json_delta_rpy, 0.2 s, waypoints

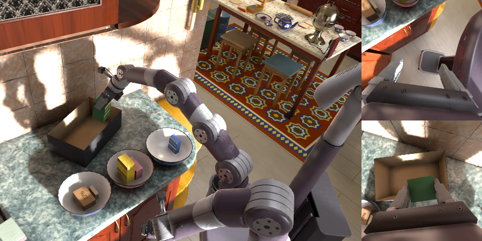R 597 -554 1088, 47 -14 -87, -28 -96 1, 59. L 288 28 1096, -1 -43 -90, -100 -4 3, 94. Camera 352 520 2003, -8 -74 -66, -99 -3 15

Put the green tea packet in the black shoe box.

{"right": {"position": {"x": 6.2, "y": -1.8, "z": -52.5}, "rotation": {"roll": 0.1, "pitch": 0.1, "yaw": -4.5}, "grip": 0.61}, "left": {"position": {"x": -0.3, "y": 0.0, "z": 0.0}, "rotation": {"roll": -0.1, "pitch": 0.0, "yaw": 0.0}}}
